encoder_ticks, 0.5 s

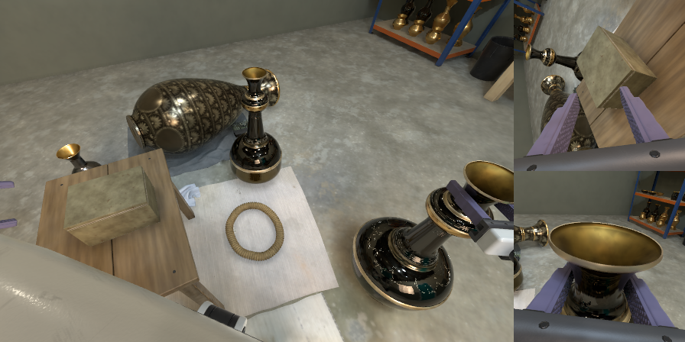R joints 78 68 -122 100 -62 -36 -31, 608 -331 557, 94 26 -21, 26 -97 -1, 64. L joints 132 49 94 107 -105 -103 -55, 195 535 633, 73 -35 -58, -67 -24 -70, 60. Torso joints 28. Head 20 50. Camera 144 26 992, 60 22 -77, 34 -94 0
2934,2819,663,3183,1340,1642,1693,64,3554,2609,3115,3269,858,880,1426,60,28,2277,2616

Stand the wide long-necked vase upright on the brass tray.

2941,2834,659,3164,1303,1654,1729,54,3554,2614,3116,3266,858,880,1425,60,29,2277,2616
